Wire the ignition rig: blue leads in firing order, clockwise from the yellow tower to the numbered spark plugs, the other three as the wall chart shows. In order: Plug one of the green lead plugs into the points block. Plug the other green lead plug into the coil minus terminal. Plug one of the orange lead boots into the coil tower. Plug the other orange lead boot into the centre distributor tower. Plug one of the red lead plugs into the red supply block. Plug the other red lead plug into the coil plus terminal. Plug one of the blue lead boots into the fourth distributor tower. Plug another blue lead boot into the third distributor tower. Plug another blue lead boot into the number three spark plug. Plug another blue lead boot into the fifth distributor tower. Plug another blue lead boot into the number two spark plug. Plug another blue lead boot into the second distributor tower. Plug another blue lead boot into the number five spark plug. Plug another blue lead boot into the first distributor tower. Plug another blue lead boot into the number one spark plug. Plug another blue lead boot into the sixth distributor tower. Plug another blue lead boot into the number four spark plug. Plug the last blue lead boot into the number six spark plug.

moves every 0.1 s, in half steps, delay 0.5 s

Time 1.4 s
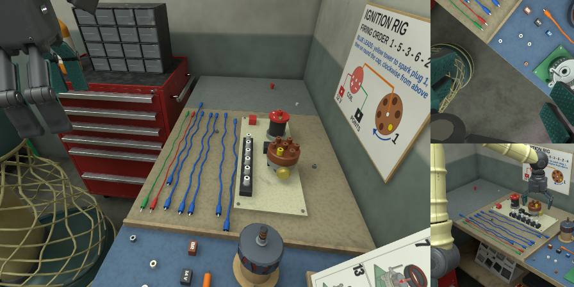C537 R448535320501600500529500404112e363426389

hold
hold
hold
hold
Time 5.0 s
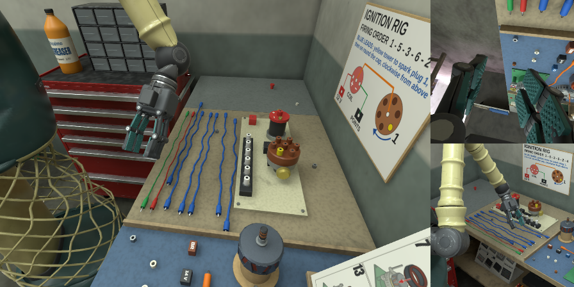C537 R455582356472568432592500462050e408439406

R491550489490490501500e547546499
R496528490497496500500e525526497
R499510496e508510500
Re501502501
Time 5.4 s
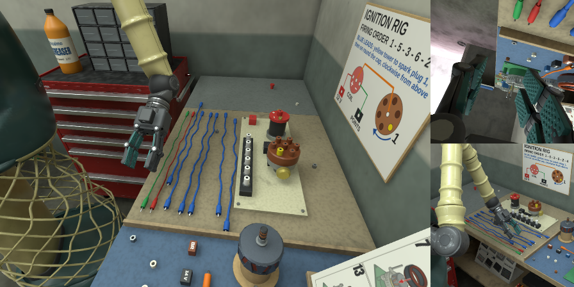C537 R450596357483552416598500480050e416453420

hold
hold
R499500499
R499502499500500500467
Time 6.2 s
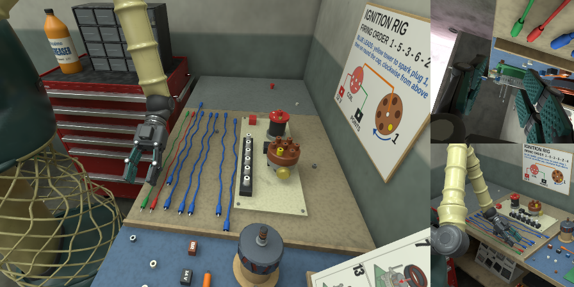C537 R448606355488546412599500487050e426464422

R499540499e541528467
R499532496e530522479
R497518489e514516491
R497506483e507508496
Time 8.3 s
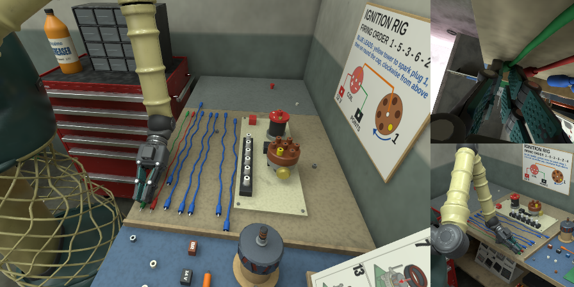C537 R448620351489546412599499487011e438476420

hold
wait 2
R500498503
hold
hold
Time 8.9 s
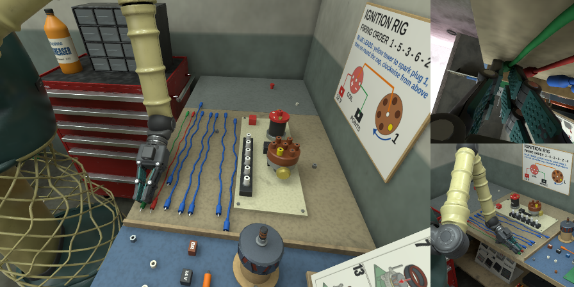C537 R448621351489546412599499487011e438477420

R500500500
R500496500
R500478500
R501456501503502500500
R516438510514506497500e472416435
R533434518527512496500
R550448524534516494500
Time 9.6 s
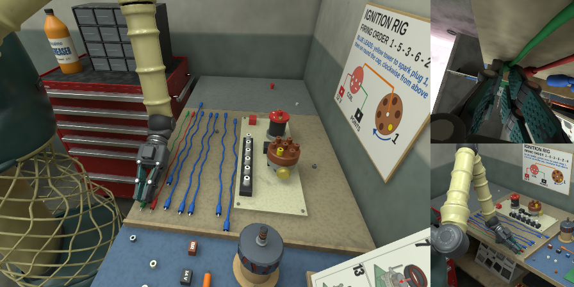C537 R448620351488546412599499487011e438476420

R561464530534516494500
R569476535533516493500
R569482535533516490500e498470394
R569484535534516489500e500478395
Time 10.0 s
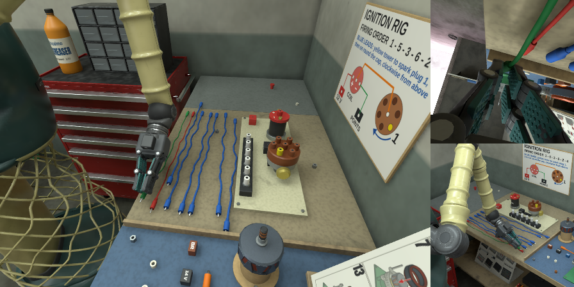C537 R451610353487552416599499484011e433466414

R569486535535514487500e501486400
R571486537534514486500e500492407
R569486538534516486500e501498411
R568486537533516484500e501502417
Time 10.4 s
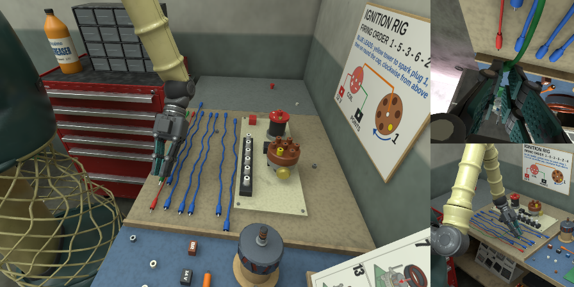C537 R464603360481572433596500472011e430451389

R567486535533516484500
R567486535531516483500
R568484537532516482500
R569484538531516480500
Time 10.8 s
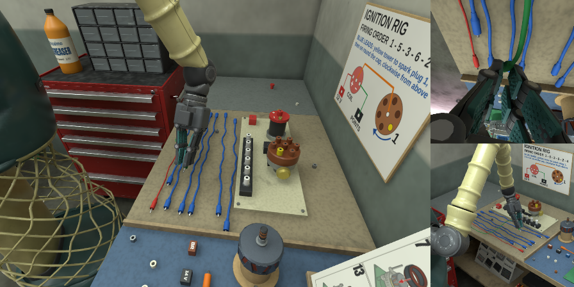C537 R479599368482588455592499461011e430448368

R571484537530516479500
R571486537530516479500
R572484538530516479500
R572484538528514477500e508522452
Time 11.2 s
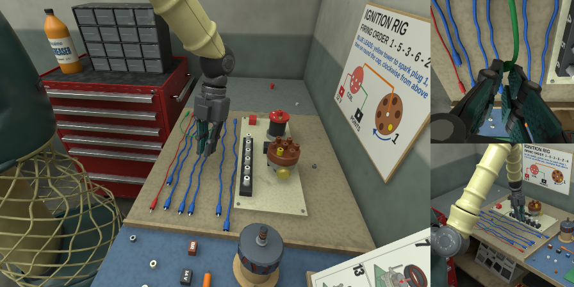C537 R494596375488597479587500450011e431449352

R574484539528516474500
R575486541528516474500
R578488544527516476500
R579500548524514476500
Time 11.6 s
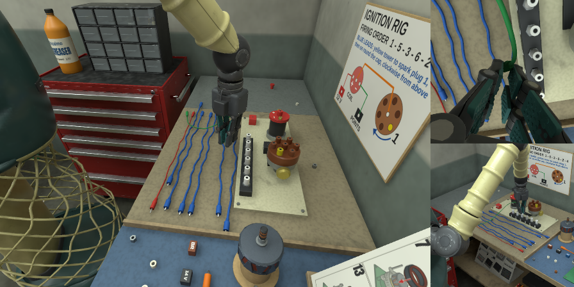C537 R509592383501600501580500440011e431452340

R575514549523514477500
R550526535514510483500
R523530520
R506518508
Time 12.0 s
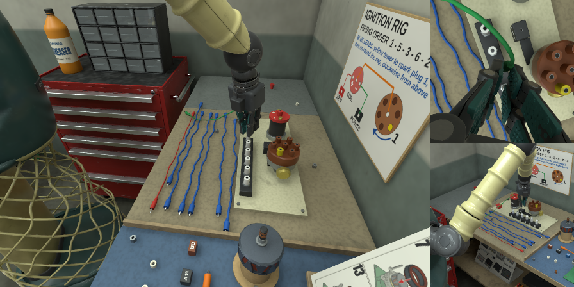C537 R525588391519596520573500431011e434457332

R499506504501500499500
hold
hold
hold
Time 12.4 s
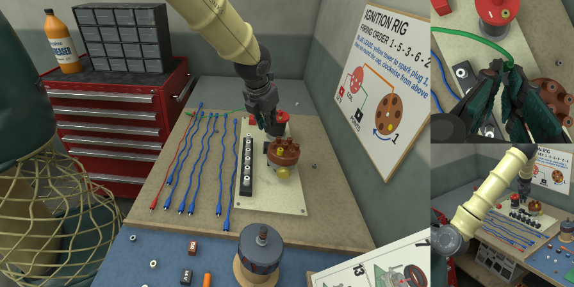C537 R539591399533590530567500426011e439463334

hold
hold
R500500503
R500500503
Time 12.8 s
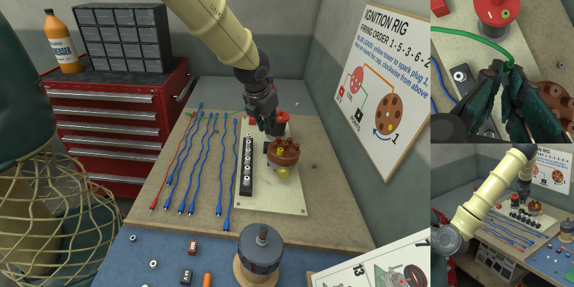C537 R539593400534589530567500426011e441464334

hold
hold
hold
R499520501499500499500
R497542500500500497500
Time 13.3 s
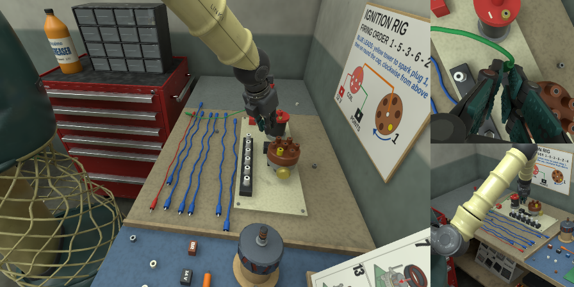C537 R539593400534589530567500426011e441465335

R499554501499500496500
R499550501
R497540500
R497528500
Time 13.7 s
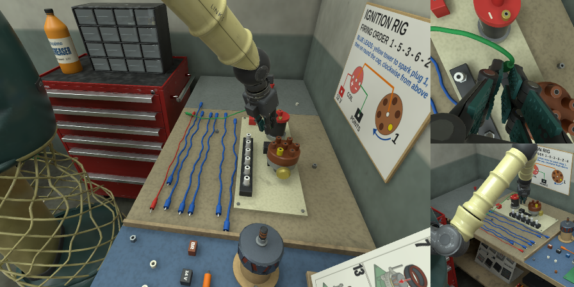C537 R539593400534589530567500426011e441465335

R497524500
R500522500
R501522501
R499526501
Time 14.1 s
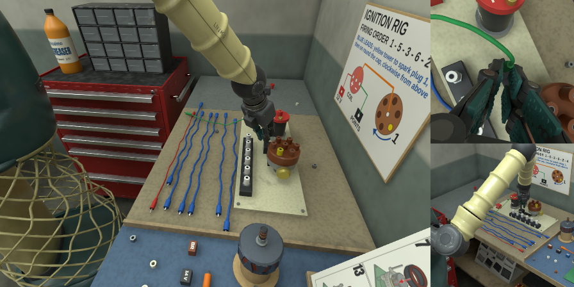C537 R539603400536589530567498426011e445468339

R499528501
R500530500
R500526500
hold
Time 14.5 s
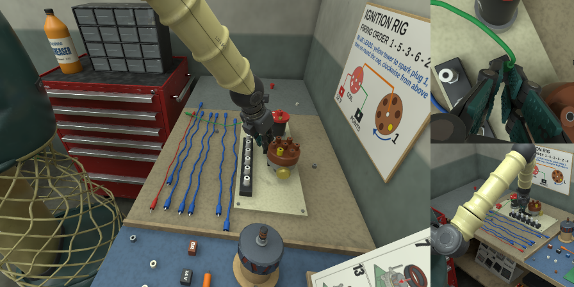C537 R539609400536588530567498426011e447471340

hold
hold
R499508499
R497498500
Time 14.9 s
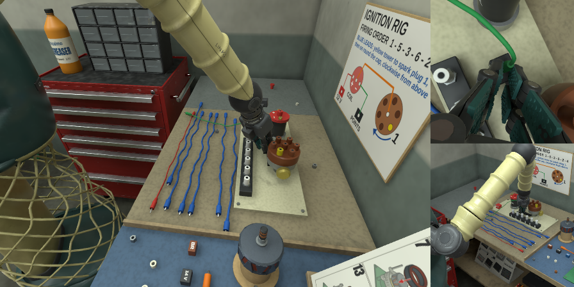C537 R539612401538587531567497425011e448473340

R497496500
R497496500
hold
hold
R499498501500500500500
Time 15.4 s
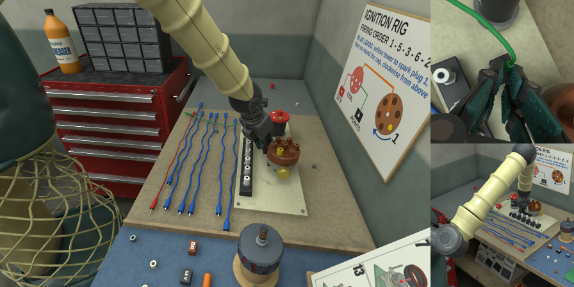C537 R539612401537587531567498426011e448473340

hold
hold
hold
R499498499500500500510
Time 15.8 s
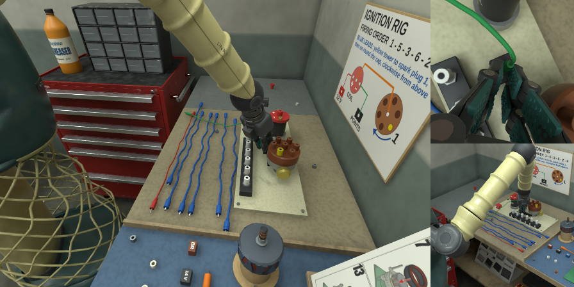C537 R539612401536588530567498426011e448473341

R499498499500500500506
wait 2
R494494497
R484482487
R470466482497502503500
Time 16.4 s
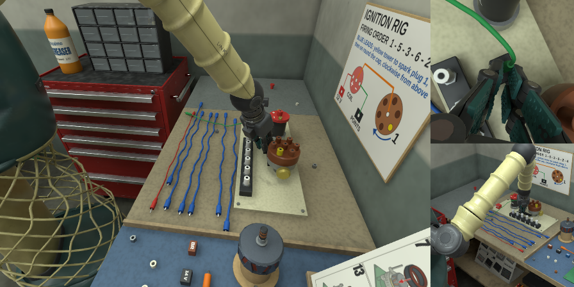C537 R539612401536588530567498425014e448473341

R455452486494508508500
R443444500489514514500
R434440518483520520500
R427438534480524525500
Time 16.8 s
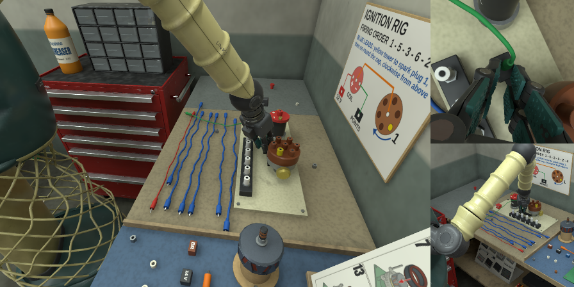C537 R538611400536588530567498425017e448472340

R424436545482524527500
R422438550483522528500
R424440554484522530500
R425442558483522531500
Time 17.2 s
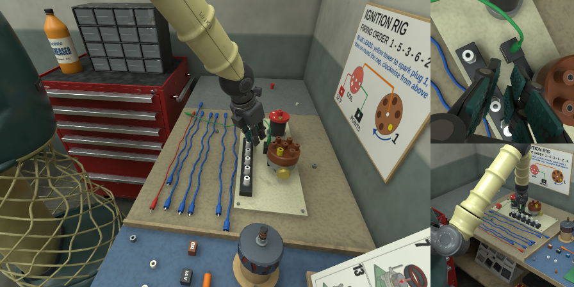C537 R528601398532592522561498421017e440461343

R425442561486522531500
R425444564489522531500
R428448564490522533500e477490542
R429456562490524533503e487498538
